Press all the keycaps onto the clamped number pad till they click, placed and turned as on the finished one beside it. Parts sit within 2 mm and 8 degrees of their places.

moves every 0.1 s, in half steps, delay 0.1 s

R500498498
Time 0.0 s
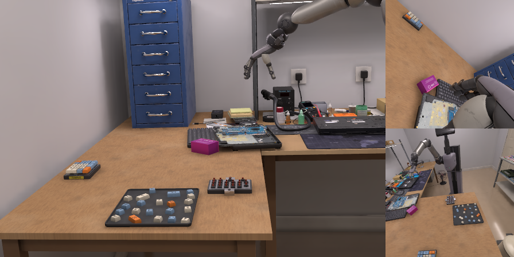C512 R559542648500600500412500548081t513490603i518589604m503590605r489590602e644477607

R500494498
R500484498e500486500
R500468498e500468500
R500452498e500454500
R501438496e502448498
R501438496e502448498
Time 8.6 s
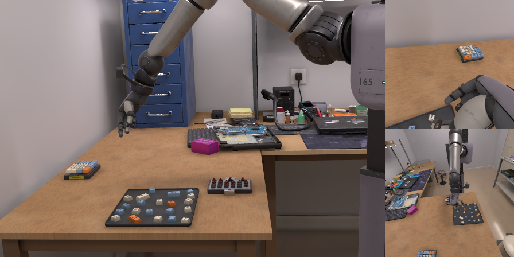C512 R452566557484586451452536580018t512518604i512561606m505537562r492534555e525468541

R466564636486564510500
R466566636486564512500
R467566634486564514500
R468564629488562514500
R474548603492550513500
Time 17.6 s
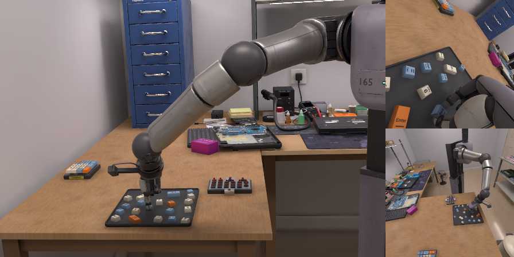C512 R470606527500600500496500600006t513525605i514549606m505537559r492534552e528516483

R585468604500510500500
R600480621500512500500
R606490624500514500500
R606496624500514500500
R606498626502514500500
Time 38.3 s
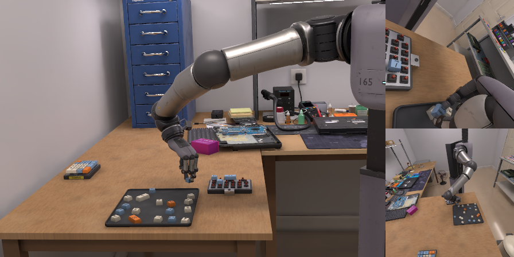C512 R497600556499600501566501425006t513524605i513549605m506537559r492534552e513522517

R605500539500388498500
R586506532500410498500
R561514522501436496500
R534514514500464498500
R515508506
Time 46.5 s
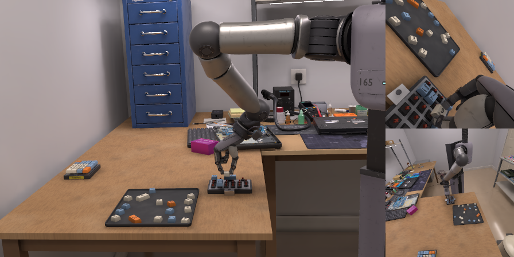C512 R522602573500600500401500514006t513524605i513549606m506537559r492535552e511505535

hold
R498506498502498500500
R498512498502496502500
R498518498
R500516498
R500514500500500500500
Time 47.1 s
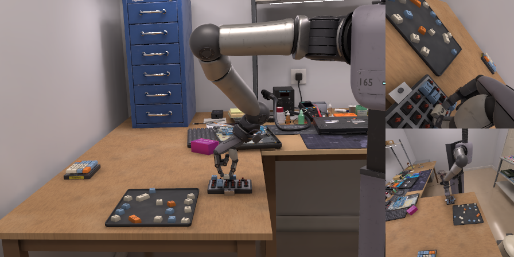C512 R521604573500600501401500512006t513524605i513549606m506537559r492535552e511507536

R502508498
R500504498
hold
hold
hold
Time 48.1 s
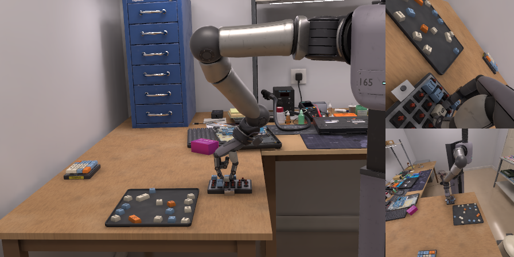C512 R522606573500600500401500511008t513523605i513551606m506537559r492535552e511508537

R496472497t500493500i499509500m500500501r500500501
R479470491500506500500t500496500i500509500m500500502r500499502
R454472483500514500500r500499503
R418482471500526500500m500500502
R387490460500538500500
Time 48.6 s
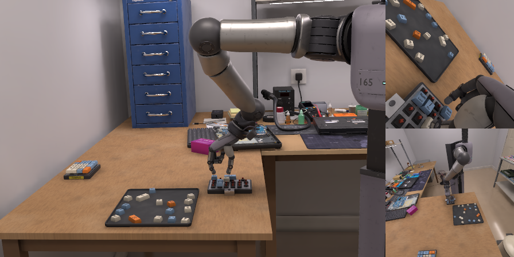C512 R516601571500600500401500516019t513517605i513561606m506537561r492534554e511503532

R368496453500544500500
R362498450500546500500t500501500
R360500450502544502500
R360506450502544502500m499500501
R360516450500544500500
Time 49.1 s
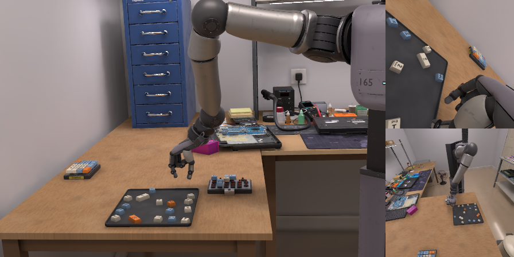C512 R483601561500600501413499550018t513518605i513561606m505536562r492534555e514493516

R368526451500544500500
R397528459500536500500i500499500
R430526469500524500500
R464516484500512500500
hold
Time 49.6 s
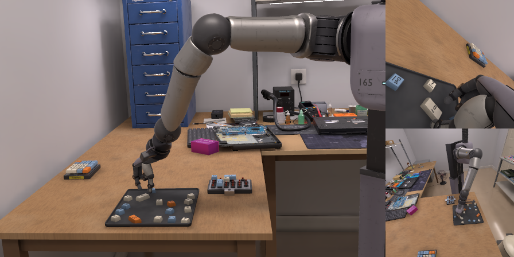C512 R462606554500600500428500569018t513518605i513561606m505536562r492534555e514502509

hold
hold
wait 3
R504496501
hold
hold
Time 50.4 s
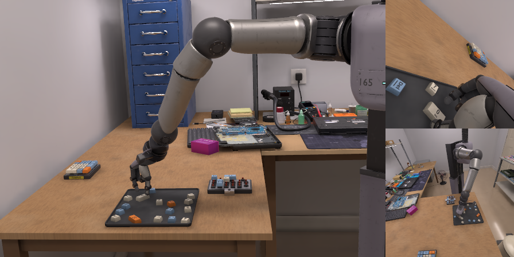C512 R461607554500600500428500570018t513518605i513561606m505536562r492534555e514504508

R502498500
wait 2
R502510500500502500500t500506500i500494500
R502522500
R502524500t500506500i500494500
R502514500t500505500i500493500
Rt500505500i500493500
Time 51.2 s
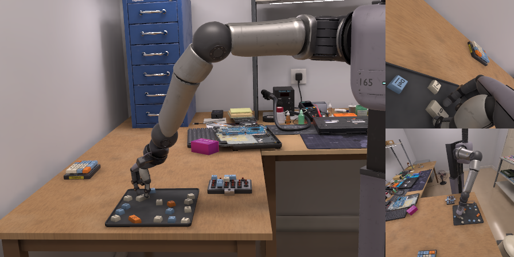C512 R462610554500600500429500570010t513524605i513555606m505536562r492534555e513507509

R502500498t500505500i501493500
Rt500503499i500495499
Rt500504498i501494497m500500498r500500499
Rr500500498
Ri500496499m501500497
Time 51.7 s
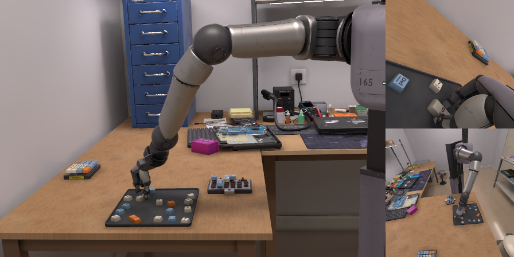C512 R462610554500600500429500570005t513526605i513550606m505537562r492534555e513507509

Ri500497499r500500498
R502496500
R502482500
R504468501
R524454502500494502500
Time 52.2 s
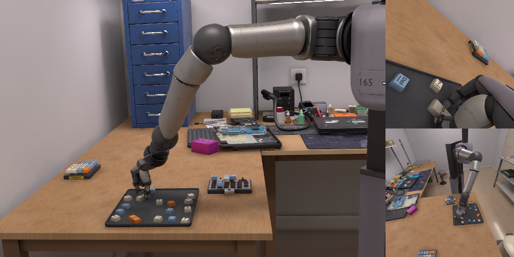C512 R462610554500600500429500570005t513526604i513551605m506537559r492534552e513507509

R551452508500488500500
R589456514500478500500
R619468519500472500500e506442515
R639482520500466500500e503462517
R645492521500464500500e497488518
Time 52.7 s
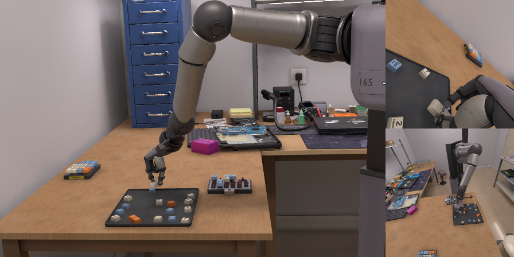C512 R475601556500600501422499562005t513526604i513551605m506537559r492534552e515494510

R645496521500464500500e492508523
R645498521498464500500e487528528
R644500523498464500500
R644498523500464500500
R645498521500464500500
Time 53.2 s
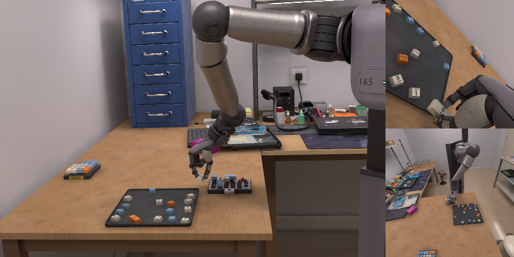C512 R506600560500600500407500538005t513526604i513551605m506537559r492534552e513496515

R639500520500466500500
R609506515500472500500
R575512512500480500500
R540510506
R516506501
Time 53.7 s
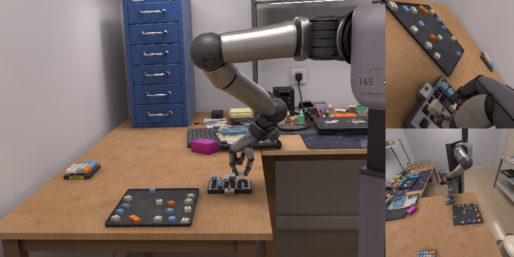C512 R533601564500600501401500515005t513526604i513551605m506537559r492534552e511513527

hold
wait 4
R500500498
hold
R501500496
hold
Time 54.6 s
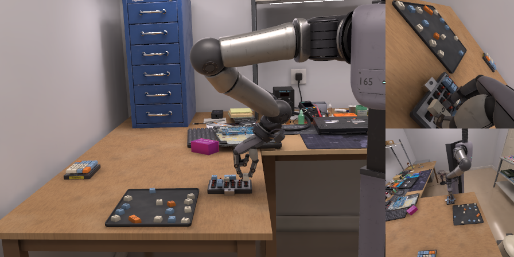C512 R535602564500600501401500514005t513526604i513551605m506537559r492534552e511515529

hold
hold
R502506500
R502514500498500500500
R502518500
R502516500
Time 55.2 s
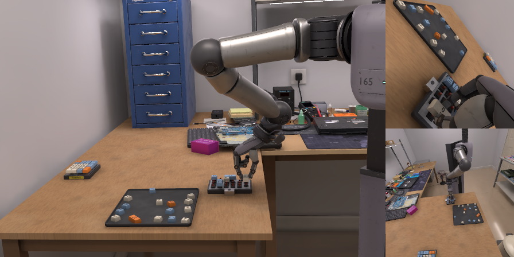C512 R535603564500600500401500514005t513526604i513551605m506537559r492534552e511516530

R500512500
R502508500
R500504498
R500502498
hold
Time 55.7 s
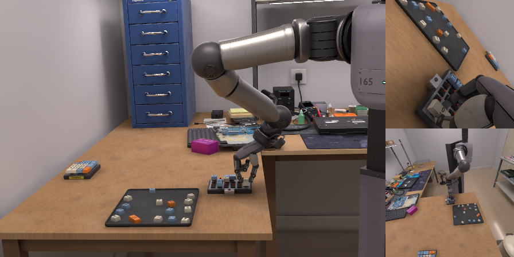C512 R535606564500600500401500514005t513526604i513551605m506537559r492534552e512518531

hold
R500500498500498500500t501503499m500500499
R500498498t500501500i500499500
R500496498t500499500i500501500m500500501
R502492498500498500500t500498500i500502500m500500501
R502482498t500497500i500503500
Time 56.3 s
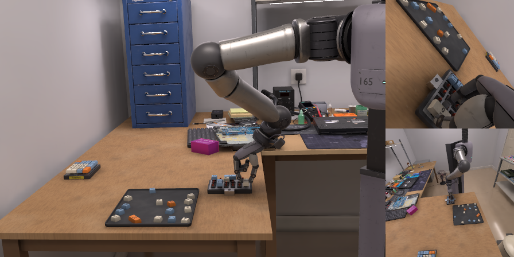C512 R535606564500600500401500513007t513525604i513551606m506537559r492534552e512518531

R499472496t500496500i500505500
R482468483500502500500t500495500i499508500m500500501r500500502
R463472466500504500500t500496500m500500502
R432482441502506500500t500497500i500504500r500500502
R408492419502508500500r500500502
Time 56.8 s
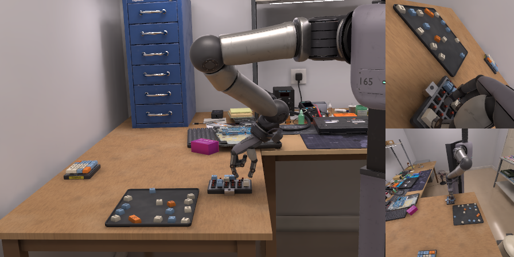C512 R531601561500600499401500514017t512519604i512560606m506537561r492534554e511509523

R392496404500510500500
R386496399500510502500m499500501
R386496399500510502500
R386498401500510500500e538446429
R386500401500510500500e537464433
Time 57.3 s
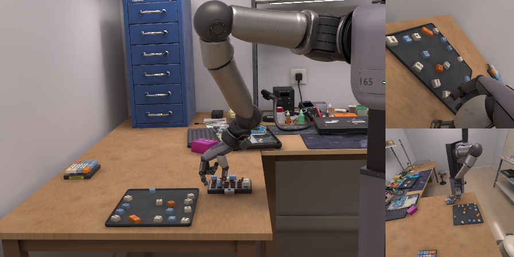C512 R509600543500600500402500520018t512518604i513561606m505537562r492534555e515493508

R388506399500508500500e532482440
R388516399500508500500
R392526404500508500500
R415528422500508500500
R442526444
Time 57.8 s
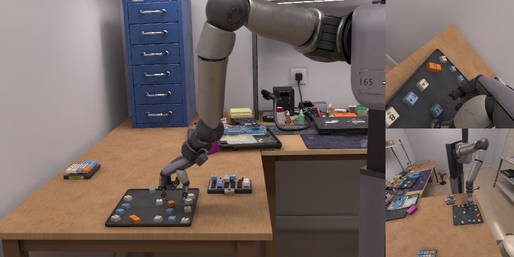C512 R483603521500600500404500527018t512518604i513561606m505537562r492534555e521491495

R472516471
R490506488
hold
hold
hold
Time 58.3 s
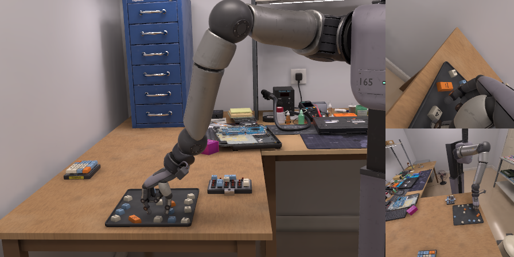C512 R475607514500600500404500529018t512518604i513561606m505537562r492534555e522496491

hold
hold
R502496502
R501496504
hold
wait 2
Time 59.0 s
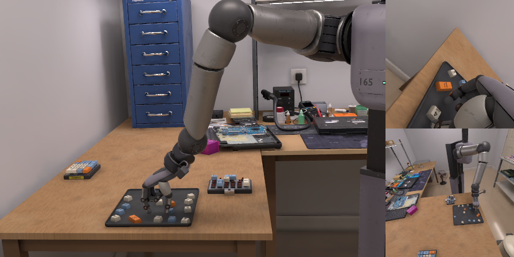C512 R475607515500600500404500529018t512518604i513561606m505537562r492534555e522495491

hold
R502510498t501505500i500494500
R502522498
R502522498t500505500i500494500
R502514498t500504500i500494500
R502506498t500504500i500494500
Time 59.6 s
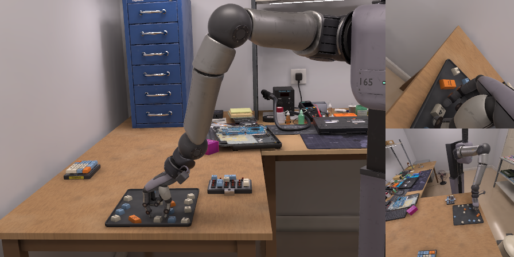C512 R475610515500600500404500529010t513523604i513555606m505537562r492534555e522498491

Rt500504500i501493500
Rt500504500
Rt500503499i501495498m500500499r500500499
Rm500500498r500500498
Rm500500497
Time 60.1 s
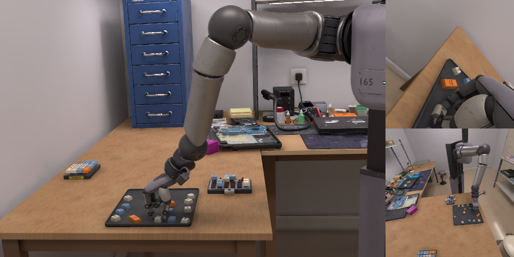C512 R475610515500600500404500529006t513525605i514550606m505537562r492534555e522499491

Ri500497499r500500498
hold
hold
hold
hold
hold
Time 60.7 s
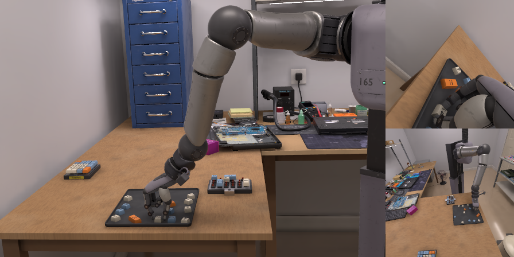C512 R475610515500600500404500529006t513525604i513550605m505537559r492534553e522499491

R502484498
R504468501500502500500
R513454508500516500500
R525450520500536500500
R541456537502566500500
R555466551502590500500
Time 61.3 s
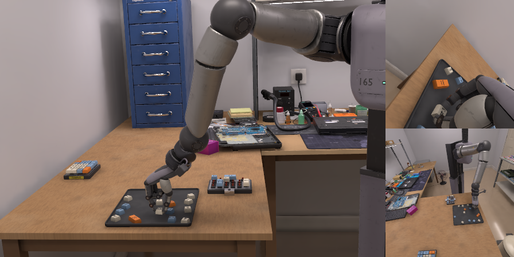C512 R477604516500600500407500537006t513525604i513550605m505537559r492534553e524493489

R564480559502606500500
R565490561500610502500
R566498559500612502500e561580437
R566500559500612502500
R565500561500612500500t501504499m500500499r500501499e510554487
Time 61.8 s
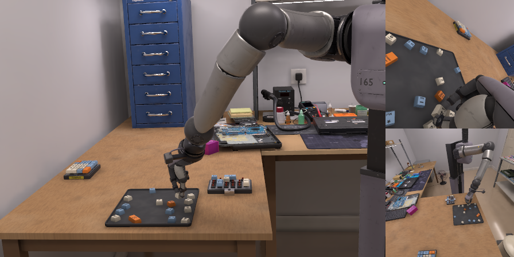C512 R490600528500600500458500591006t513525604i513550605m505537559r492534553e537501473

R567498561500612500500e482534511
R567498563502610498500
R567498563502612498500
R567498563500612498500
R565498561500612500500
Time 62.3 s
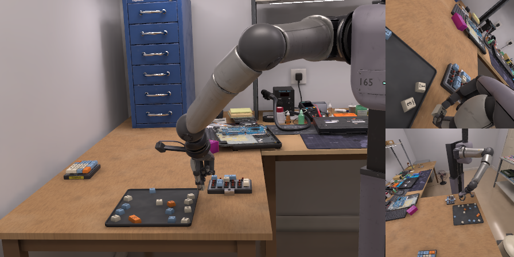C512 R505600542500600500541500591006t513525604i513550606m505537559r492535552e534509475

R567498563500610500500
R567498563500610500500
R567498563500610500500e439512594
R564500559500606500500e443510602
R551508547500584500500e458514588
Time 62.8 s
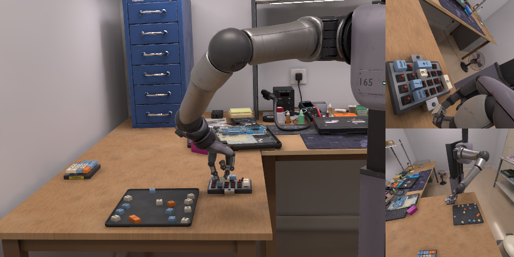C512 R519600556499600500596500528006t513525604i513550606m505537559r492535552e520511492

R535514532500558500500
R520512515500530500500
hold
hold
R502498498500500500500
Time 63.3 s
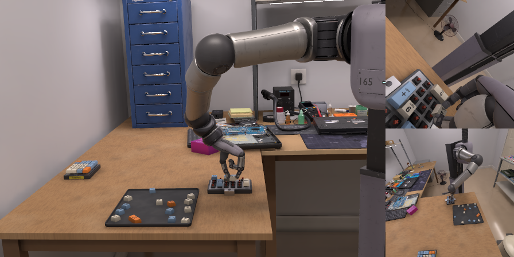C512 R527602562500600500599500485006t513525604i513550606m505537559r492535552e514513506

R502498500
R502500500
R500506500
R500512500
R500516500
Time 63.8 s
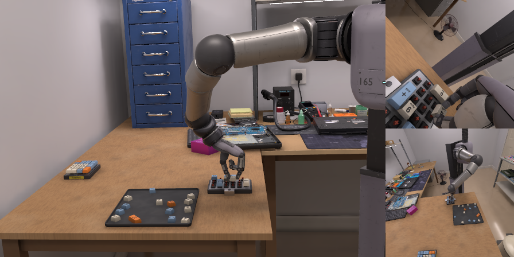C512 R527603562500600500599500485006t513525604i513550606m505537559r492535552e514513506

R500516500
R500514500
R500510498
hold
hold
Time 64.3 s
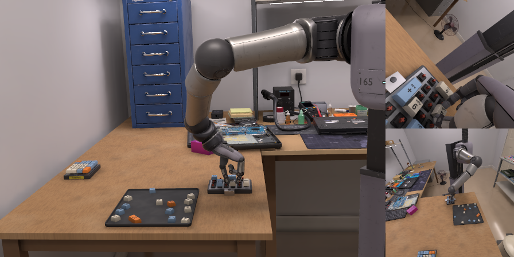C512 R526606562500600500599500485006t513525604i513550606m505537559r492535552e514515507

hold
R502498500500498500500t500503499i500498499
R502498500500496500500t500501500i500499500
R502496500t500499500i500501500
R502492498t500498500i500502500
R502480498t500497500i500503500
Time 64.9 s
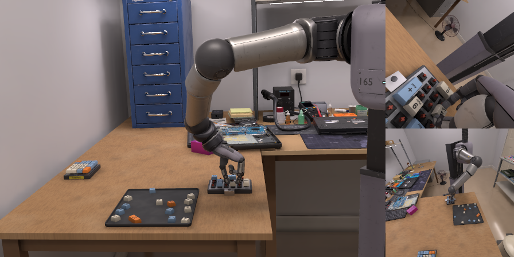C512 R526606563500600500599500487007t513524604i513551606m505537559r492535552e514515507

R499472496500498500500t500496500i499505500
R486470486500486500500t500494500i500509500m500500502r500499502
R466474470500472500500t500496500i500507500r500499503
R439482448500450500500m500500503e529494434
R418490428500430500500r500500502
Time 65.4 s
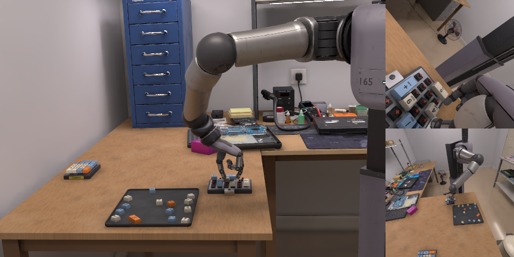C512 R524601561500600500600500494017t513519604i513559606m505537560r492534553e515512503

R404496416500420500500
R399500411500416500500
R399502411500414500500
R400508413500414500500
R400516413500414500500
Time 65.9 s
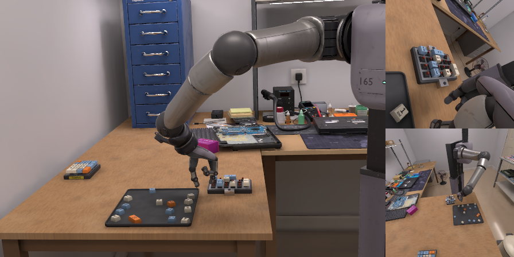C512 R503600544500600500586500551018t513518604i513561606m505537562r492534555e524512486

R404526414500418500500e526538474
R424530431500434502500e521538483
R449526451500456502500
R473516476500476502500
hold
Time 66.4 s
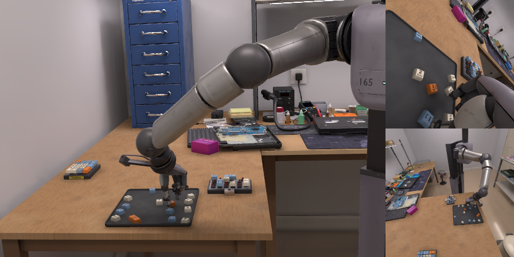C512 R483606527501600500545499589019t513518604i513561606m505537562r492534555e530519481

R498500498
hold
hold
R502510500t500504500i500495500
R502520500t500505500i500494500
R504522501t500505500i500494500
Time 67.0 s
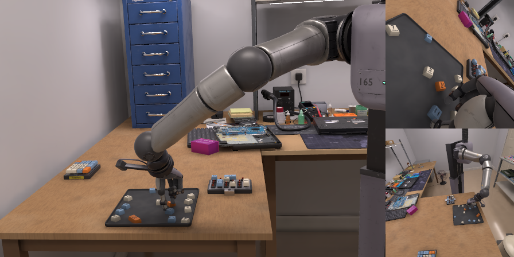C512 R482607526500600500542500591017t513519604i513560606m505537562r492534555e530520481

R504514501t500504500i500494500
Rt500504500i500494500
Ri500493500
Rt499504500
Rt500503499i501495498
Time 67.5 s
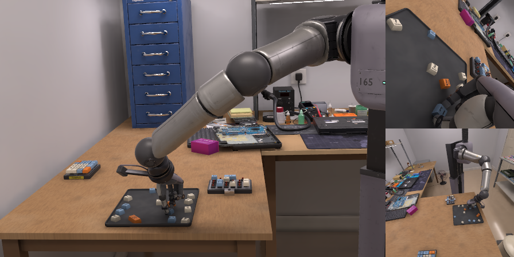C512 R482610526500600500542500591007t513525605i513551606m505537562r492534555e530522482

Rm500500498r500500498
Rm500500497
Rr500500498
R502496500i500497499r500500498
R502482500
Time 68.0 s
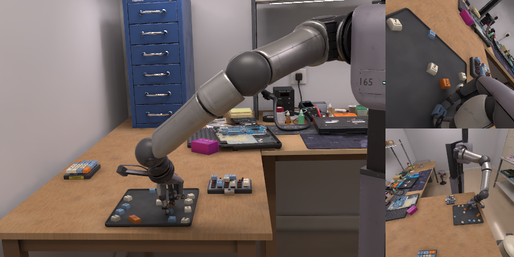C512 R482610526500600500542500591007t513524604i514549605m505537559r492534553e530522482

R502466500500496500500
R507454507500482500500
R517452519500462500500
R527458535500432502500
R535468548500408502500
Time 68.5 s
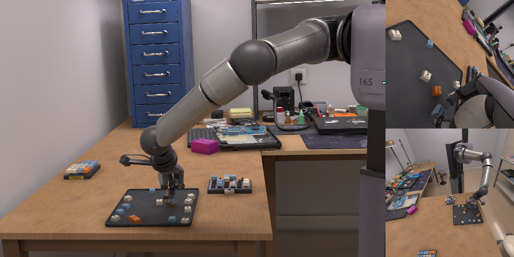C512 R483603528500600500529500596007t513524604i513549605m505537559r492534552e531516478

R541480559500392500500
R543488563502388498500
R543494563504386499500
R541496559504386501500e407408651
R540498553500384502500e419446657
